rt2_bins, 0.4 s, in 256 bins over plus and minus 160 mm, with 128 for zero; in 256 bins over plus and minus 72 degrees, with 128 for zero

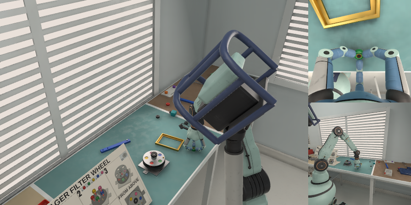R 344 -199 9, -1 0 -100, -40 -92 0, 19, tips 0 -19 132, 14 8 132, -15 9 132. Base. Camera -253 787 1017, 57 -63 -53, -74 -68 1

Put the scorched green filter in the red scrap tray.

0 134 135 175 128 128 128 247 128 128 128 128 128 128 128 128 128 128 128 128
